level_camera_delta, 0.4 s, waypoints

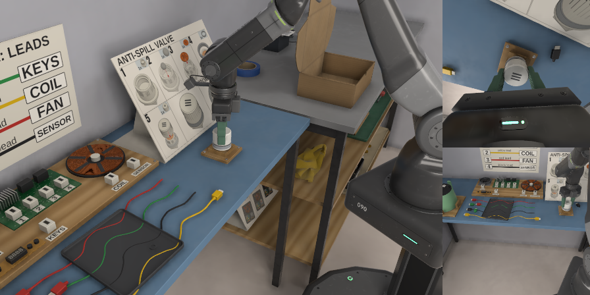R 11 585 987, 0 100 0, 9 0 100, 49. Camera 644, 1 54 84, 100 -1 0

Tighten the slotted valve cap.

R500500501500501500515
